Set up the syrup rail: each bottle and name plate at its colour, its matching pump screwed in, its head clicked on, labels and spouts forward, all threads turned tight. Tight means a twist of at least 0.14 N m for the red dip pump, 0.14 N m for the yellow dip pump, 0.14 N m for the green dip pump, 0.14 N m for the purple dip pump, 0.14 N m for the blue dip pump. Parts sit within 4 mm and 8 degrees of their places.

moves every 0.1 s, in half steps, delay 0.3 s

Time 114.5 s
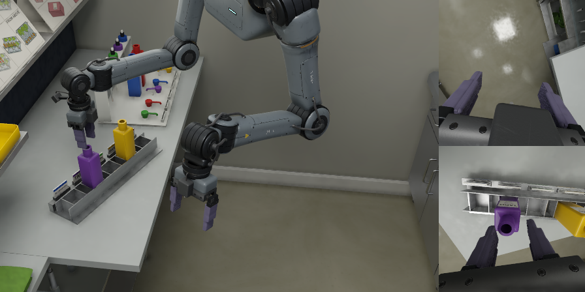C536 R398738583501600500531500595048e472685634 L485719477489598487422500563094e561685538

R509496606502542499500
R509496606502540501500
R509496606502542501500
R509498606502544499500
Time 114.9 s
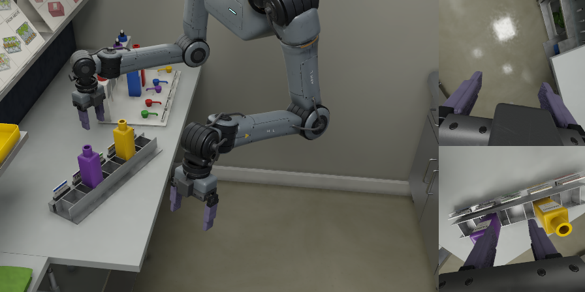C536 R400735605501600500564500577052e481687643 L485719478489599487422500563094e561685538

R509496604500544500500
R509496604500544500500
R510496603502544499500
R509496604502544499500e509500516
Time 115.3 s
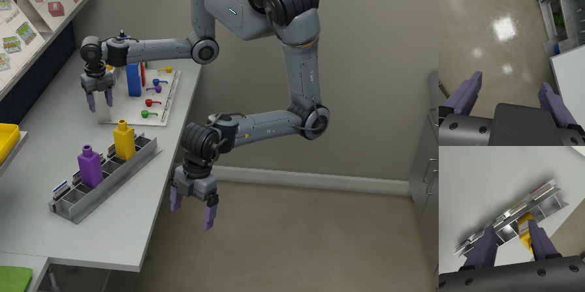C536 R402734628500600500585499552052e489687649 L486719478489599487422500563094e561685538

R509498606502544499500
R509498606502544499500
R509498604500544500500
R509498604501544502500
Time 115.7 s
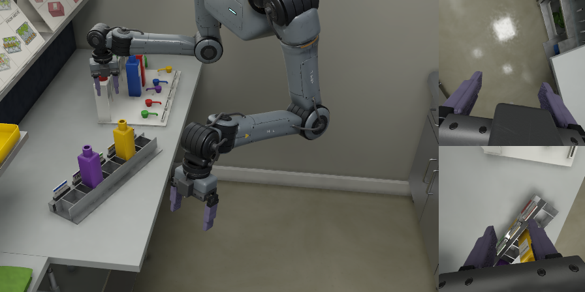C536 R404733651501600500598499520052e493687651 L485719478489599487422500563094e561685538

R509498606502544501500
R509498606502544499500
R507496604502544499500
R509496604502542499500
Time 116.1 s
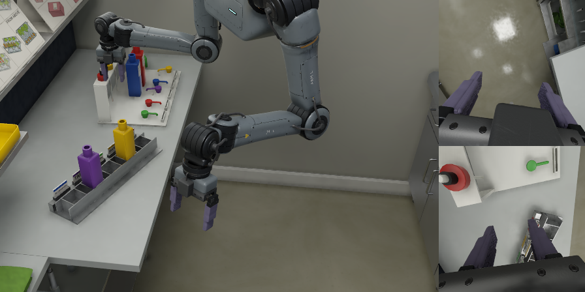C536 R406733675500600500599500486052e492687651 L485719478489598487422500563094e561685538

R509496606500542500500
R509496606500542500500
R509494606502542499500
R511496605502544499500
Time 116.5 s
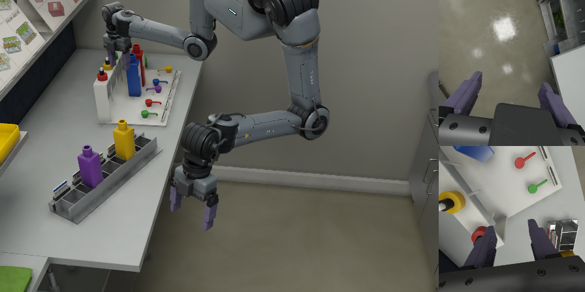C536 R408732698500600500589500454052e485687655 L485719478489599487422500563094e561685538

R509500604500546500500
R507508592500550500500
R507514577502552501500
R505518546502542499500
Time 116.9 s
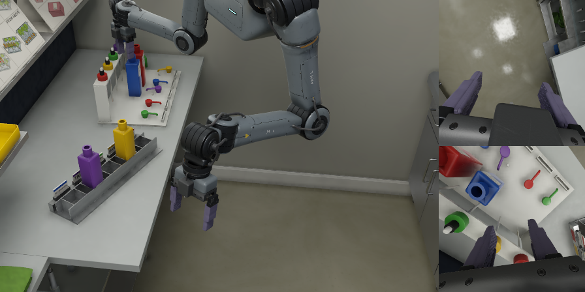C536 R410731721501600500569500428052e476684663 L485719478489599487422500563094e561685538

R502516520502528499500
R500510506502514499500
hold
hold
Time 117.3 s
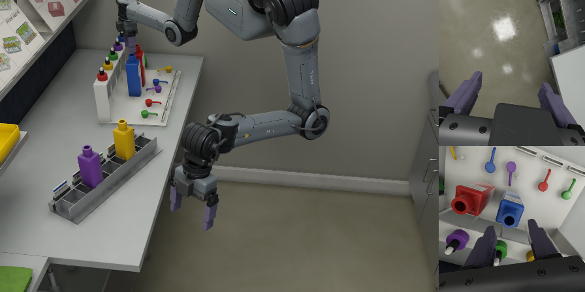C536 R411734738500600500539499408052e468681671 L485719478489599487422500563094e561685538

hold
R501518498500502500500
R503536497
R501546498501502502500e480498487
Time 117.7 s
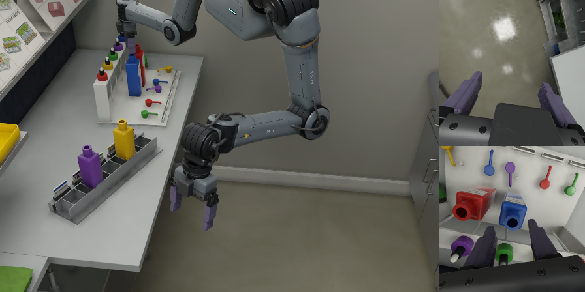C536 R411735739500600500533500406052e468681671 L485719478489599487422500563094e561685538

R500546500
R500534500500500500500
R502520499
R501510502
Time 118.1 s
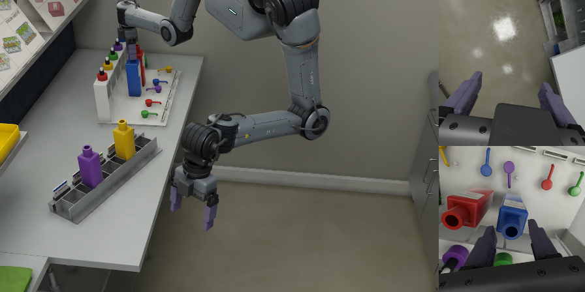C536 R412743738500600500532500405052e465681669 L486719478489599487422500563094e561685538

hold
R500500500
R500498500500500500460
R500500500500500500460
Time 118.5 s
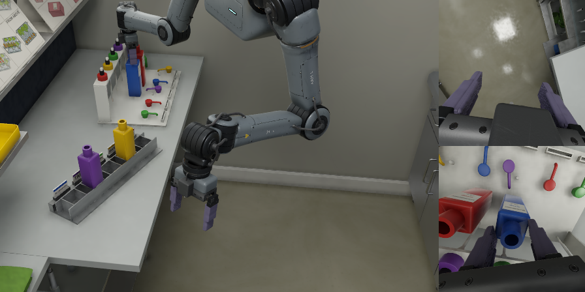C536 R412747738500600500532500405052e463680668 L485719478489599487422500563094e561685538

R500500500500500500460
hold
R500500500500500500460
R500500500500500500466
hold
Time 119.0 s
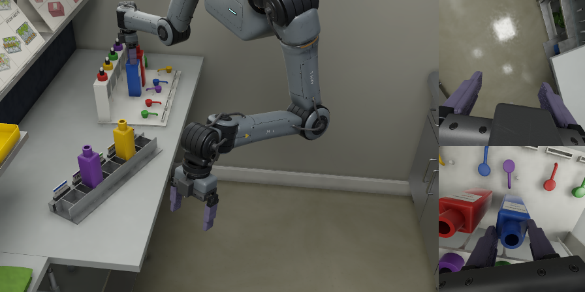C536 R412747738500600500532500405041e463680668 L485719478489599487422500563094e561685538

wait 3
R501488498500492500500
R500476492500484500500
R496470480500474500500
R494470464500466500500
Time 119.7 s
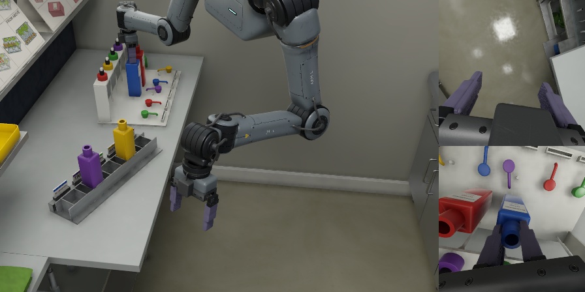C536 R412747738500600500532500405028e463680668 L485719478489599487422500563094e561685538

R496474443500464500500
R494480429501464502500
R491486415500464500500
R490486407500464500500
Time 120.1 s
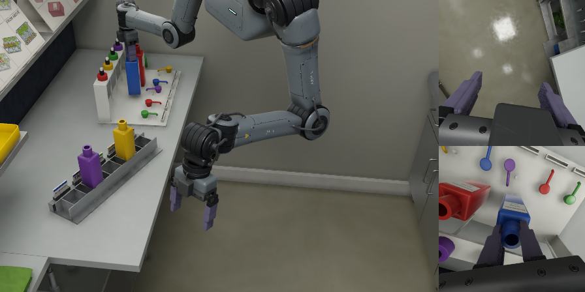C536 R411742733500600500549500413028e468682666 L485719478489599487422500563094e561685538

R489488401500464500500
R488490397500464500500
R485488396500464500500
R483488397500464500500
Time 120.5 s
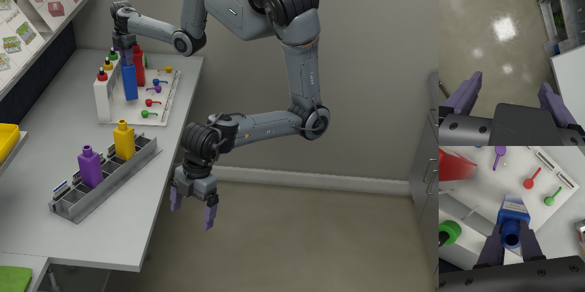C536 R410739715500600500571500430028e478686658 L485719478489599486422500563094e561685538

R482488399500464500500e523500493
R478488400498464501500e516500498
R475486403498464501500
R473486404500464500500
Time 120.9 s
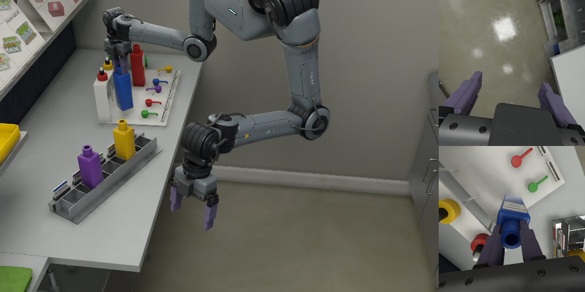C536 R407737692500600501588501452028e487687653 L486719478489599486422500563094e561685538

R471486404500464500500
R467486405500464500500
R463484405500464500500
R461484405500464500500
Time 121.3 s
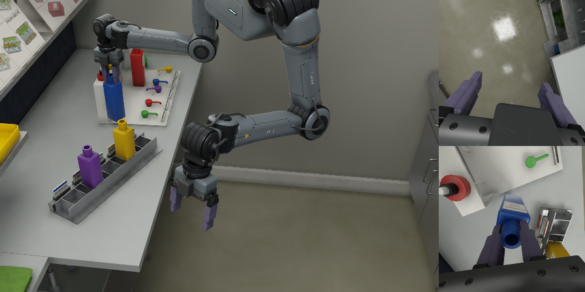C536 R402734670500600500598500478028e489687652 L486719478489599487422500563094e561685538

R457484406500464500500
R453484407500464500500
R452484405500464500500
R452484405498464501500
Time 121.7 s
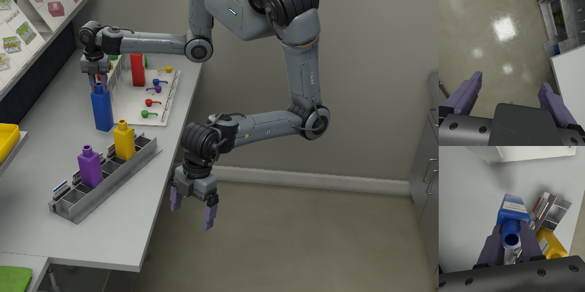C536 R395732649500600500600500506028e484687652 L486719478489599486422500563094e561685538

R454484405498466501500
R458484404501466502500
R464484402501464502500
R470486400500464500500
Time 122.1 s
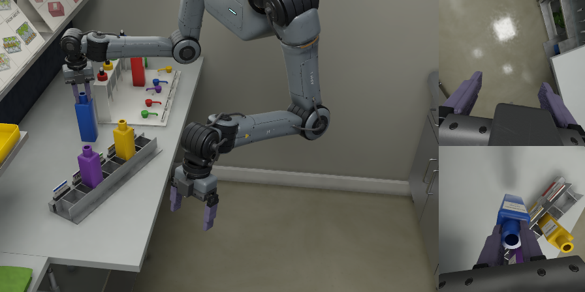C536 R385729628500600500594499533028e472686646 L486719478489598486422500563094e561685538

R480488400500464500500
R490490399498464501500
R501492402498464501500
R512494403500464500500
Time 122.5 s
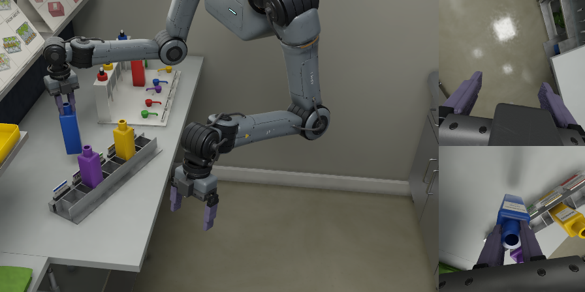C536 R377727606500600501582499557028e461682638 L486719478489599486422500563094e561685538

R519498407500464500500
R527500411500464500500
R530504421500464500500
R530508429498464501500
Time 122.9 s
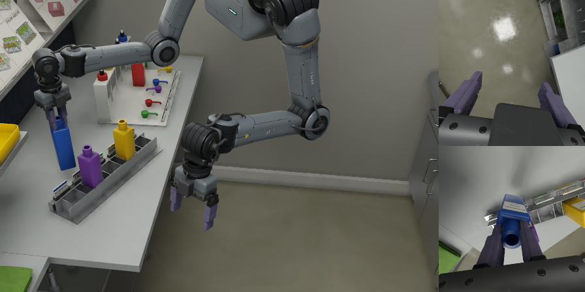C536 R377726584500600501563500578028e455679628 L486719478489598486422500563094e561685538

R527514442500464500500
R523518456500464500500
R513518473499470498500
R507516488499476498500
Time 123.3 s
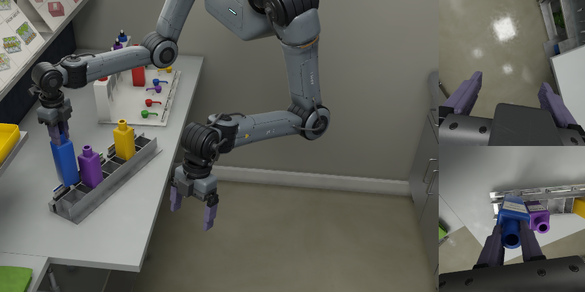C536 R383728566500600500539500592028e455677621 L486719478489599486422500563094e561685538

R501508496500486500500
hold
hold
hold
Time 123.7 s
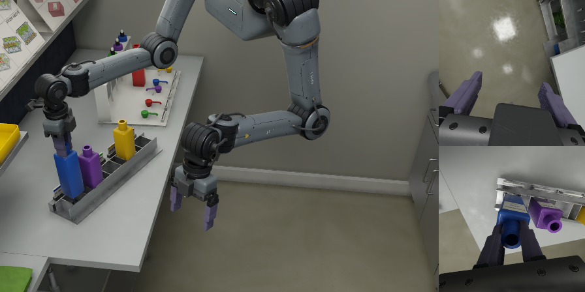C536 R387732560500600500516500599028e455676618 L486719478489599487422500563094e561685538

hold
R499516498
R499536498500498500500
R500544500
R498542501
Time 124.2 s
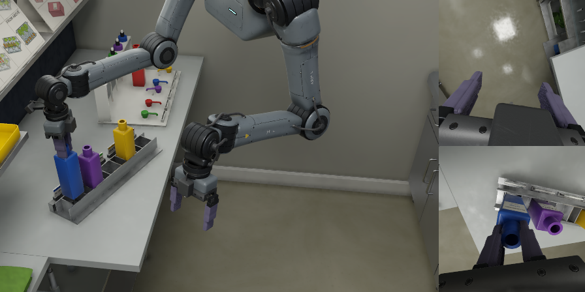C536 R387733560500600500514500599028e455676618 L486719478489599487422500563094e561685538

R498538501e500496494
R498530501e500498492
R499520498
R498512499
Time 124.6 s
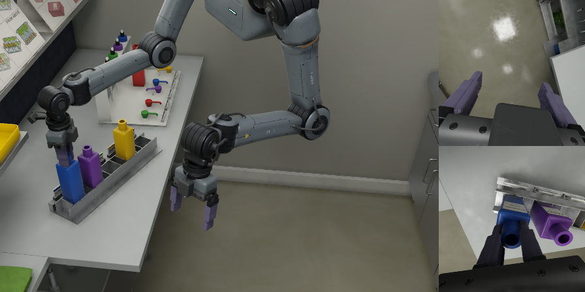C536 R387742559500600500514500599028e454675619 L486719478489599487422500563094e561685538

R500504500
hold
hold
hold
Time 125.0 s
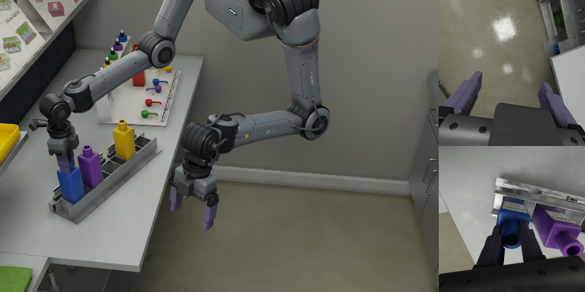C536 R386748559500600500514500599028e453675617 L486719478489599487422500563094e561685538

R500502500500500500520
hold
hold
hold
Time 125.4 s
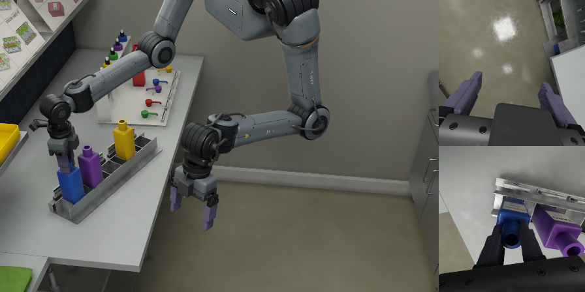C536 R386748559500600500514500599028e453675618 L485719478489599487422500563094e561685538

hold
hold
R500496500
R500476500
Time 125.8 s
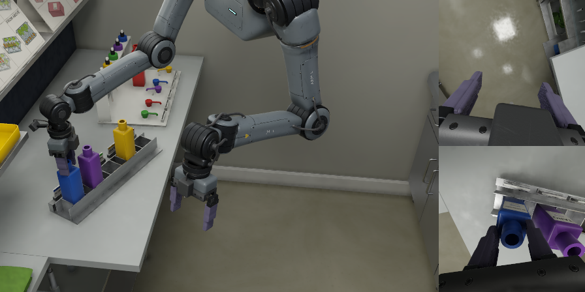C536 R386748559500600500514500599048e453675617 L485719478489599487422500563094e561685538

R501456502500504500500
R500454508499516498500
R503462518499532498504
R507468546500550500500
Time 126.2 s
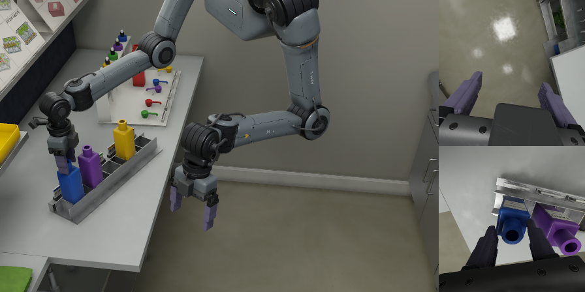C536 R386745559500600500514500599048e454675618 L485719478489599487422500563094e561685538

R512476578500560500500
R514484600502560499500
R513490606502554499500
R512494609500550500500
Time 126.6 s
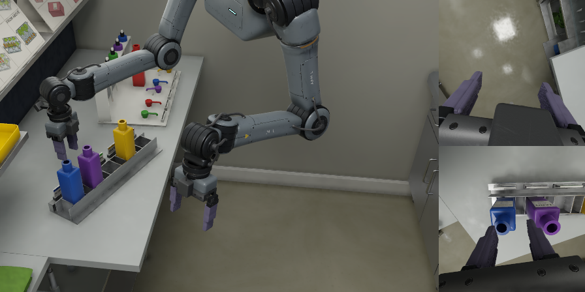C536 R388736567500600499542500591048e458678621 L485719477489599487422500563094e561685538

R515498610500546500500
R515500610502544499500
R516498608502544499500
R514498608500546500500
